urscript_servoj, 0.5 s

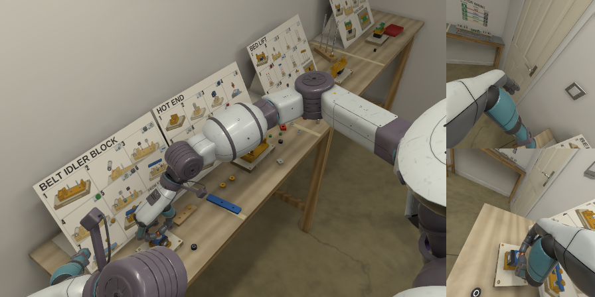R joints 111 41 -94 99 81 -46 5, 760 -34 65, -1 0 -100, 57 82 -1, 0, tips 23 44 132, 27 70 135, 9 56 79. L joints 77 50 -11 129 41 -110 116, 697 343 424, 66 -44 -61, -42 -89 19, 119, tips 21 13 152, 30 -130 154, 6 -130 154. Torso joints 423. Base. Camera 294 543 1017, 31 -69 -65, -91 -41 0
servoj([1.9368, 0.7098, -1.6391, 1.7258, 1.4066, -0.7993, 0.0845]) # right
rq_move(255) # right
set_thumb([0.023, 0.044, 0.132]) # right
set_index([0.027, 0.070, 0.135]) # right
set_middle([0.009, 0.056, 0.079]) # right
servoj([1.3481, 0.8780, -0.1893, 2.2457, 0.7170, -1.9224, 2.0255]) # left
rq_move(0) # left
set_thumb([0.021, 0.013, 0.152]) # left
set_index([0.030, -0.130, 0.154]) # left
set_middle([0.006, -0.130, 0.154]) # left
set_torso([0.423])
set_base([0.000, 0.000, 0.0000])

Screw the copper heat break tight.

servoj([1.7068, 0.6488, -1.3693, 1.8826, 0.7299, -1.3119, 1.0878]) # right
set_thumb([0.025, 0.051, 0.129]) # right
set_index([0.028, 0.063, 0.132]) # right
servoj([1.3517, 0.8782, -0.1893, 2.2446, 0.7177, -1.9239, 2.0249]) # left
set_torso([0.422])
